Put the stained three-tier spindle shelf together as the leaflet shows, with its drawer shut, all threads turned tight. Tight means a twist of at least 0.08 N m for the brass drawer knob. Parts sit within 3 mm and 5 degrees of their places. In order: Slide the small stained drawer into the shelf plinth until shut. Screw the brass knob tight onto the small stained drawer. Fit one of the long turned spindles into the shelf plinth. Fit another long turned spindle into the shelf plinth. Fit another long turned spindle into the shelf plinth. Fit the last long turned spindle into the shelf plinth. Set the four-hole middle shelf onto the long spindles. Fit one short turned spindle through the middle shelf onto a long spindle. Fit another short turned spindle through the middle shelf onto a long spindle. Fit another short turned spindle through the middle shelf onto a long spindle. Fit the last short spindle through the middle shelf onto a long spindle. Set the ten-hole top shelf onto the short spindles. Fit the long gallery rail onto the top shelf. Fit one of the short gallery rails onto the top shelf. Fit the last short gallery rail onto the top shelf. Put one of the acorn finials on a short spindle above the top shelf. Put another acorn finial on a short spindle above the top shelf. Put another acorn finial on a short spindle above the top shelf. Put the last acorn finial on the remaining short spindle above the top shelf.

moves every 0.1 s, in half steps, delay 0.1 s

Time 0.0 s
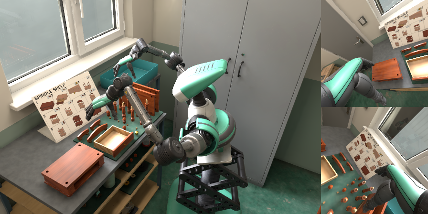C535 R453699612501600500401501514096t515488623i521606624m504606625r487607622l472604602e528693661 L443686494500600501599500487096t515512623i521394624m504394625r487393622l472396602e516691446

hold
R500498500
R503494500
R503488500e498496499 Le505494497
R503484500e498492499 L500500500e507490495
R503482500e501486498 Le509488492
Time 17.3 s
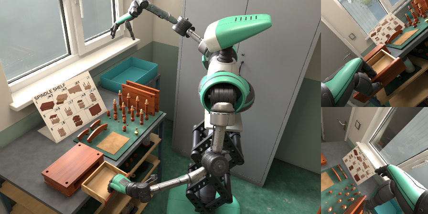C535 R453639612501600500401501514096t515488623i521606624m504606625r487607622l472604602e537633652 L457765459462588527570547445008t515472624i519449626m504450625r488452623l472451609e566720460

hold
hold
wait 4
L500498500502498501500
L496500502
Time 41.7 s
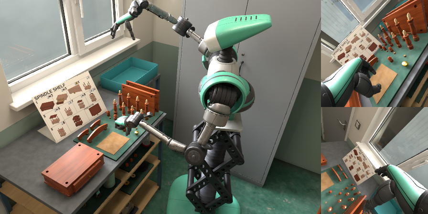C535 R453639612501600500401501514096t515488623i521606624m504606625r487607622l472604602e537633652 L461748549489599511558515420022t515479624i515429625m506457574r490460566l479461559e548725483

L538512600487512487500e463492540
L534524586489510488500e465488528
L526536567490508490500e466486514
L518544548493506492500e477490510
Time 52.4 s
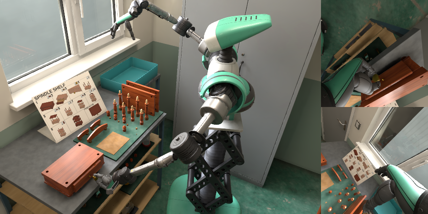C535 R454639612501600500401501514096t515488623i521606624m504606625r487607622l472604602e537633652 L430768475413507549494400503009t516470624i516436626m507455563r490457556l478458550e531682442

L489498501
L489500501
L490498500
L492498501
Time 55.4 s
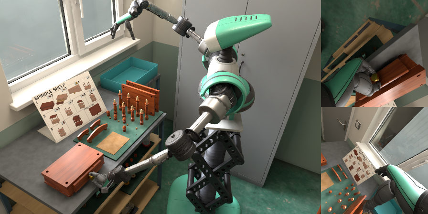C535 R453639612501600500401501514096t515488623i521606624m504606625r487607622l472604602e537633652 L424767477413507549494400503013t517472623i515433625m507455567r490458560l478459554e527683446

Lt500485497i502515497
Lt497488497i502514496r500500501l500500501
Lt497488497m500500501
Li503514496
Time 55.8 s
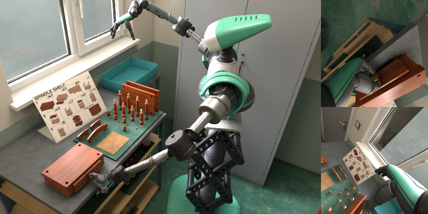C535 R453639612501600500401501514096t515488623i521606624m504606625r487607622l472604602e537633652 L424767477413507549494400503005t516466623i516438625m507455568r490458561l478459555e527683446

Lt498487496i504513496
Lt498486497i504514496
Lt498486497i503514496
Lt499485497i502515496
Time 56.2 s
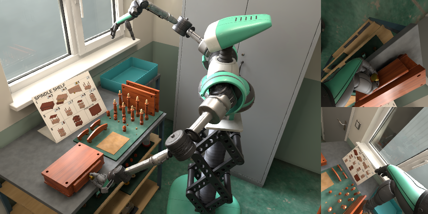C535 R454639612501600500401501514096t515488623i521606624m504606625r487607622l472604602e537633652 L424767477413507549494400503004t512465623i520439625m507455569r490458561l478459555e527683446

Lr500500501
Lt501485497i499515495
Lt495499499i502502499
Lt494501499i505500499
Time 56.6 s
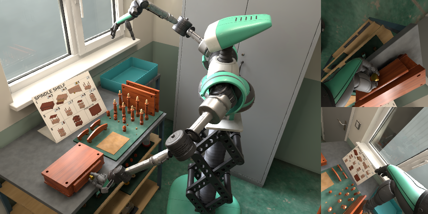C535 R454639612501600500401501514096t515488623i521606624m504606625r487607622l472604602e537633652 L424767477413507549494400503000t506463624i526441626m507455569r490458562l478459555e527683446

Lt495502499i504499499
Lt500504500i500496500
Lt507507500i493493500
Lt513507500i488493500
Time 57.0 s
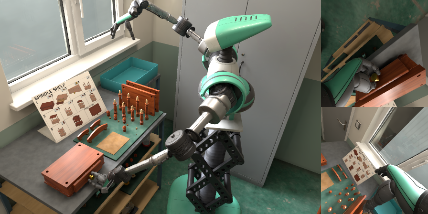C535 R453639612501600500401501514096t515488623i521606624m504606625r487607622l472604602e537633652 L424767477413507550494400503005t503466623i529439625m507455569r490458562l478459555e527683446

Lt513505500i488496500
Lt508499500i493502500
Lt504491499i498510499
Lt501485497i501515497
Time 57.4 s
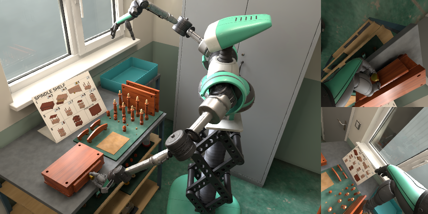C535 R454639612501600500401501514096t515488623i521606624m504606625r487607622l472604602e537633652 L424767477413507549494400503011t516470623i516435625m507455569r490458562l478459555e527683446

Lt498487497i502515496
hold
Lt497488497i503513496
Li504513496
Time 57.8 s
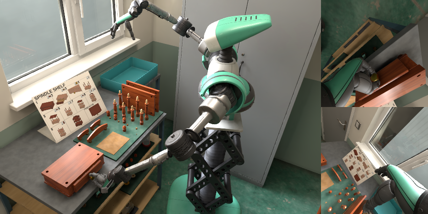C535 R453639612501600500401501514096t515488623i521606624m504606625r487607622l472604602e537633652 L424767477413507549494400503005t516466623i516438625m507455569r490458562l478459555e527683446

Lt497487496i504514495
Lt497486496i503514495
Lt498485497i502515496
Lt499485497i502515496
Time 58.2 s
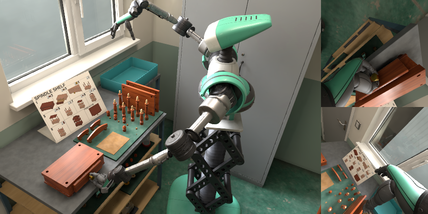C535 R454639612501600500401501514096t515488623i521606624m504606625r487607622l472604602e537633652 L424767477413507549494400503004t512465623i521439625m507455569r490458562l478459555e527683446

Lt500485497
Lt495498499i503503499
Lt494500499i503500499
Lt493501499i504499499
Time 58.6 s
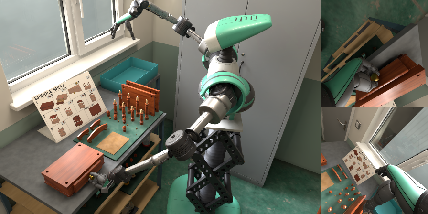C535 R454639612501600500401501514096t515488623i521606624m504606625r487607622l472604602e537633652 L424767477413507549494400503000t507464624i527441625m507455569r490458562l478459555e527683446

Lt497502500i501497500
Lt504506500i496494500
Lt511507500i489493500
Lt514506500i487495500
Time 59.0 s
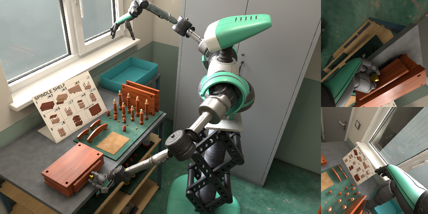C535 R453639612501600500401501514096t515488623i521606624m504606625r487607622l472604602e537633652 L424768477413507550494400503005t503466624i528438625m507455569r490458562l478459555e527683446

Lt511502500i491500500
Lt506494499i497507499
Lt502487497i501513497
Lt501485497i502515497
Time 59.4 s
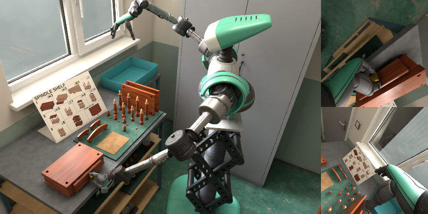C535 R454639612501600500401501514096t515488623i521606624m504606625r487607622l472604602e537633652 L424767477413507550494400503010t517470623i516436625m507455569r490458562l478459555e527683446

Lt497488497
Li502513496
Lt497488496i503513495
Lt498487496i504514495
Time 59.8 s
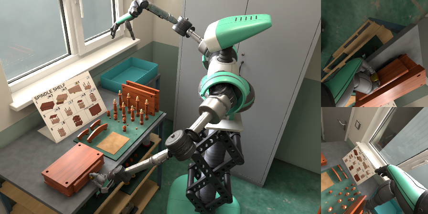C535 R454639612501600500401501514096t515488623i521606624m504606625r487607622l472604602e537633652 L424767477413507549494400503005t515466623i516438625m507455569r490458562l478459555e527683446

Lt497486496
Lt497486497i503514496
Lt498485497i502515496
hold
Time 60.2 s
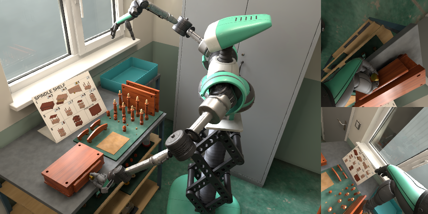C535 R454639612501600500401501514096t515488623i521606624m504606625r487607622l472604602e537633652 L424767477413507549494400503003t511465623i522439625m507455569r490458562l478459555e527683446

Lt501485497i499515495
Lt495499500i503502500
Lt493501500i504499500
Lt495503499i502498499
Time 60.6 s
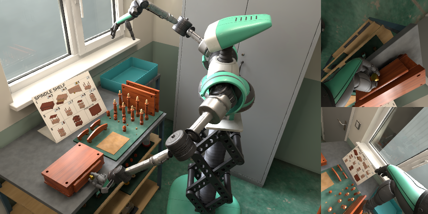C535 R454639612501600500401501514096t515488623i521606624m504606625r487607622l472604602e537633652 L424767477413507549494400503000t504464624i528442626m507455569r490458562l478459555e527683446

Lt501505499i498495499
Lt509507500i492493500
Lt514507500i488494500
Lt513503500i489498500
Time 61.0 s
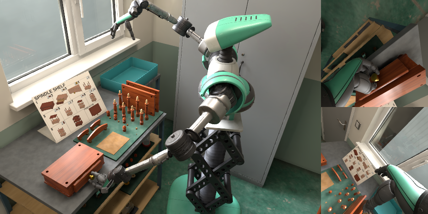C535 R454639612501600500401501514096t515488623i521606624m504606625r487607622l472604602e537633652 L424767477413507550494400503009t507469624i524435625m507455569r490458562l478459555e527683446

Lt507497499i494503499
Lt503490498i499510498
Lt501485497i502515497
Lt498488497i502514497
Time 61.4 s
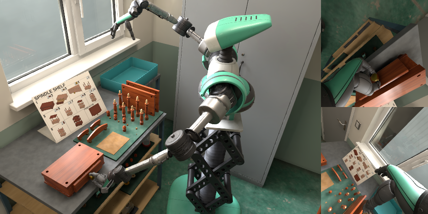C535 R453639612501600500401501514096t515488623i521606624m504606625r487607622l472604602e537633652 L424767477413507550494400503006t517467623i516437624m507455569r490458562l478459555e527683446

Lt497488497
Li503513496
Lt498488497
Lt498487496i504514495
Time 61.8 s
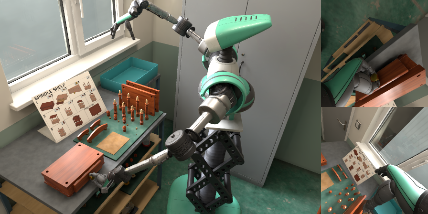C535 R453639612501600500401501514096t515488623i521606624m504606625r487607622l472604602e537633652 L424767477413507549494400503005t515466623i516438625m507455569r490458562l478459555e527683446

Lt498486496i504515495
L500500500t498485497
Lt499485497i501515495
Lt500485497
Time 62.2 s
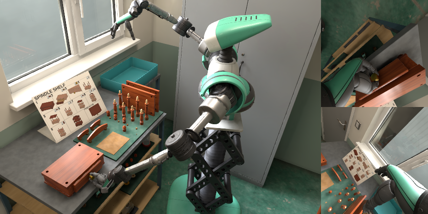C535 R454639612501600500401501514096t515488623i521606624m504606625r487607622l472604602e537633652 L424767477413507549494400503002t511465623i523440625m507455569r490458562l478459555e527683446

Lt494498500i502503500
Lt493500500i504500500
Lt494501500i504499500
Lt498503499i500497499
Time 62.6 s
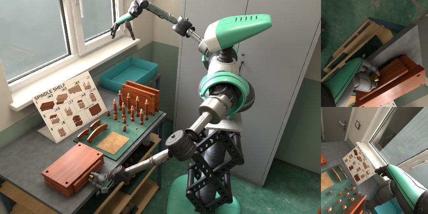C535 R454639612501600500401501513096t515488623i521606624m504606625r487607622l472604602e537633652 L424767476413507549494400503002t504465624i528441625m507455569r490458562l478459555e527683446

Lt505506500i494494500
Lt512507500i489493500
Lt514506500i488495500
Lt510500499i492500499
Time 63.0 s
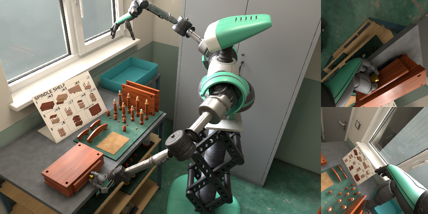C535 R454639612501600500401501514096t515488623i521606624m504606625r487607622l472604602e537633652 L424768477413507550494400503011t510470624i521434625m507455569r490458562l478459555e527683446

Lt504493498i497508499
Lt501486497i501514497
Lt501486497i502515497
Lt498488497
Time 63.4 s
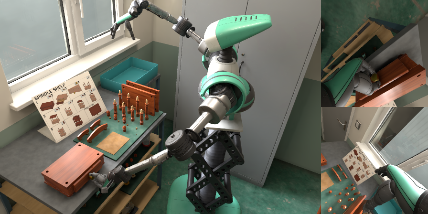C535 R453639612501600500401501514096t515488623i521606624m504606625r487607622l472604602e537633652 L424767477413507550494400503006t517467623i515437625m507455569r490458562l478459555e527683446

Lt497488497i503513496
hold
Lt498487496i504514495
Lt498486496i504514495
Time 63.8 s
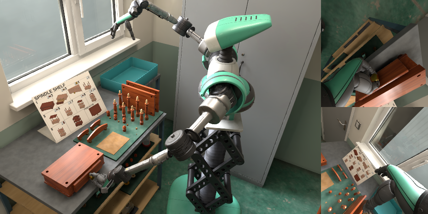C535 R453639612501600500401501514096t515488623i521606624m504606625r487607622l472604602e537633652 L424767477413507549494400503005t514466624i517438625m507455569r490458562l478459555e527683446

Lt498485497i503514496
Lt499484497i502515496
hold
Li499515495
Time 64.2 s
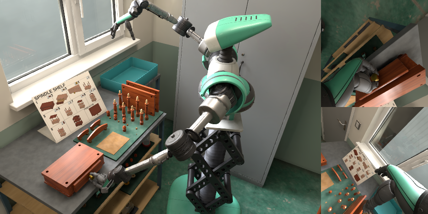C535 R454639612501600500401501514096t515488623i521606624m504606625r487607622l472604602e537633652 L424767477413507549494400503002t509464624i524440625m507455569r490458562l478459555e527683446

Lt495499500i503501500
Lt494502500i504498500
Lt496503500i502497500
Lt503505499i497494499
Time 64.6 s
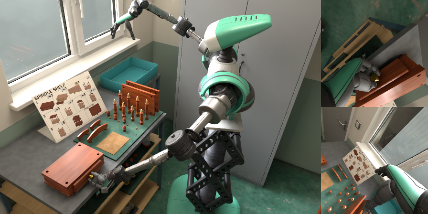C535 R454639612501600500401501514096t515488623i521606624m504606625r487607622l472604602e537633652 L424767477413507549494400503001t503464624i529442625m507455569r490458562l478459555e527683446

Lt510507500i491493500
Lt514506500i487494500
Lt511502500i489498500
Lt506495499i495505499
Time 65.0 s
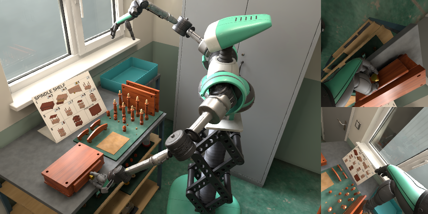C535 R454639612501600500401501514096t515488623i521606624m504606625r487607622l472604602e537633652 L424767477413507549494400503012t511471624i521434625m507455569r490458562l478459555e527683446

Lt502489498i500512498
Lt501485496i502515496
Lt498487496i502514496
hold
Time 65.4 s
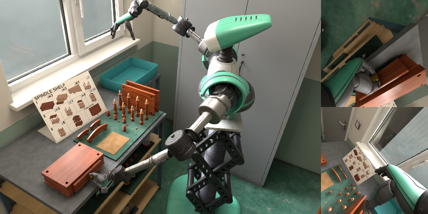C535 R453639612501600500401501514096t515488623i521606624m504606625r487607622l472604602e537633652 L424767477413507550494400503006t517467623i516438625m507455569r490458562l478459555e527683446

Lt497488497i503514496
Lt497487497i504514496
Lt497486497i504514496
Lt498485496i504515495
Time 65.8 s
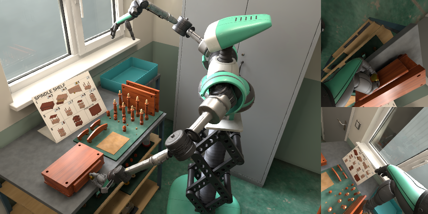C535 R454639612501600500401501514096t515488623i521606624m504606625r487607622l472604602e537633652 L424767477413507549494400503005t513466624i518438625m507455569r490458562l478459555e527683446

Lt499484496
Li501515496
Lt501485497i499515496
Lt495498500i503503500
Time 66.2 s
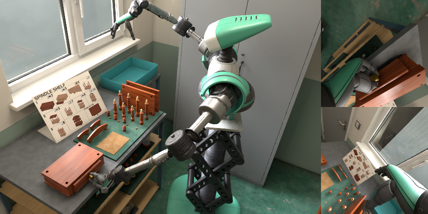C535 R454639612501600500401501514096t515488623i521606624m504606625r487607622l472604602e537633652 L424767477413507549494400503002t508464624i525440625m507455569r490458562l478459555e527683446

Lt494501500i505500500
Lt495501499i504498499
Lt500503499i500496499
Lt507506500i493493500
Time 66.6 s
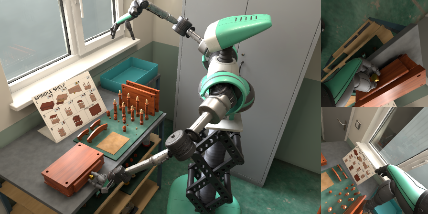C535 R453639612501600500401501514096t515488623i521606624m504606625r487607622l472604602e537633652 L424768477413507549494400503002t502465624i529441625m507455569r490458562l478459555e527683446

Lt513507500i488494500
Lt513505500i488496500
Lt509499499i493502499
Lt503491498i498509498
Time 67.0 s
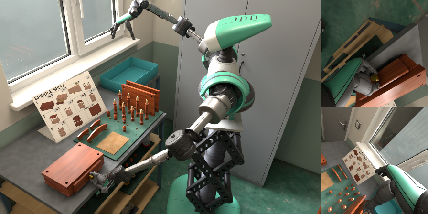C535 R454639612501600500401501514096t515488623i521606624m504606625r487607622l472604602e537633652 L424767477413507550494400503012t515471624i517434625m507455569r490458562l478459555e527683446

Lt501485497i501515497
Lt497487497i502515497
hold
Lt497488497i503513496
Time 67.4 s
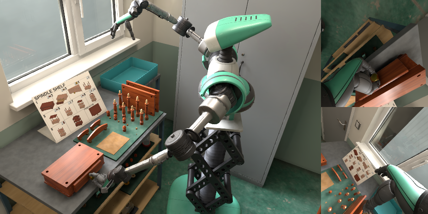C535 R453639612501600500401501514096t515488623i521606624m504606625r487607622l472604602e537633652 L424768477413507549494400503005t516467623i515438625m507455569r490458562l478459555e527683446

Lt498487496i504513495
Lt498486496i504514495
Lt498485496i503514495
Lt499485497i503514496
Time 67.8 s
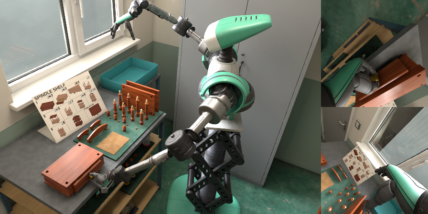C535 R454639612501600500401501514096t515488623i521606624m504606625r487607622l472604602e537633652 L424767477413507549494400503004t512466623i520439625m507455569r490458562l478459555e527683446

L500500500t499485497i502515496
Lt500485497
Lt495497500i502503500
Lt494500500i503500500
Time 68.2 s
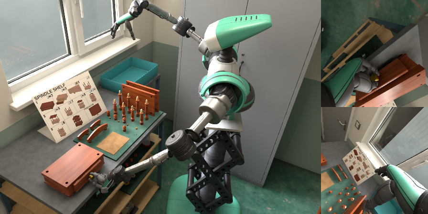C535 R454639612501600500401501513096t515488623i521606624m504606625r487607622l472604602e537633652 L424767477413507549494400503001t507464624i526442625m507455569r490458562l478459555e527683446

Lt494501499i504499499
Lt498502499i502497499
Lt504505500i496494500
Lt511507500i490493500
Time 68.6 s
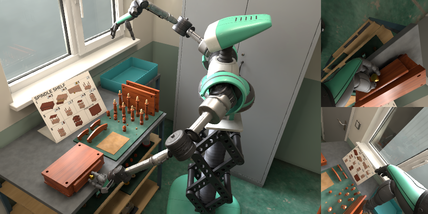C535 R453639612501600500401501514096t515488623i521606624m504606625r487607622l472604602e537633652 L424768477413507550494400503003t501465624i529441625m507455569r490458562l478459555e527683446

Lt514506500i487495500
Lt511502500i491499500
Lt506494499i496506499
Lt502487497i500513497
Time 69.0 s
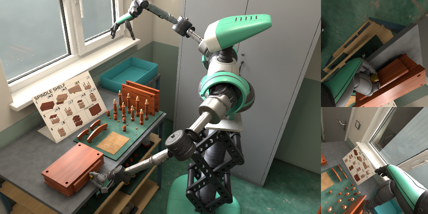C535 R454639612501600500401501514096t515488623i521606624m504606625r487607622l472604602e537633652 L424767477413507549494400503012t516471624i516434625m507455569r490458562l478459555e527683446

Lt501485496i502515496
Lt497488497
Lt497488497i503513496
hold
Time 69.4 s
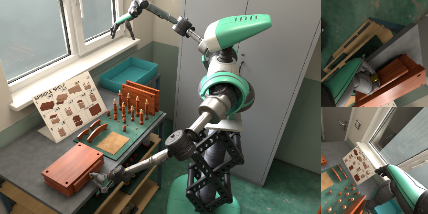C535 R453639612501600500401501514096t515488623i521606624m504606625r487607622l472604602e537633652 L424767477413507549494400503005t516466623i516438625m507455569r490458562l478459555e527683446

Lt497487497i504514496
Lt497486497
Lt497485497i503515496
Li502515495
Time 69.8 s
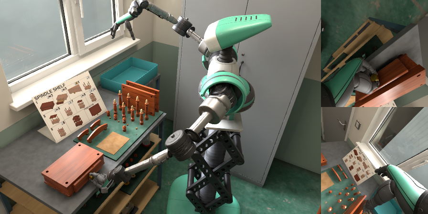C535 R454639612501600500401501513096t515488623i521606624m504606625r487607622l472604602e537633652 L424767477413507549494400503004t512466624i520438625m507455569r490458562l478459555e527683446

Lt500484496i501516495
hold
Lt494498500i503502500
Lt493501500i505499500
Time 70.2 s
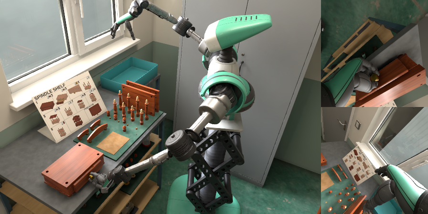C535 R454639612501600500401501514096t515488623i521606624m504606625r487607622l472604602e537633652 L424767477413507549494400503001t507464624i526441625m507455569r490458562l478459555e527683446

Lt495501499
Lt501504499i498495499
Lt509507500i492493500
Lt513507500i487494500
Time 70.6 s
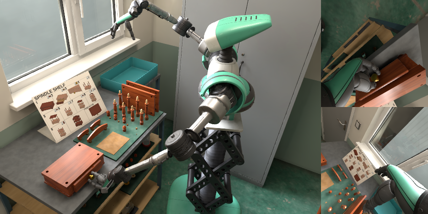C535 R453639612501600500401501514096t515488623i521606624m504606625r487607622l472604602e537633652 L424768477413507550494400503004t502466624i529439625m507455569r490458562l478459555e527683446

Lt513503500i489498500
Lt508497499i494504499
Lt503490498i499511498
Lt501485497i502515497
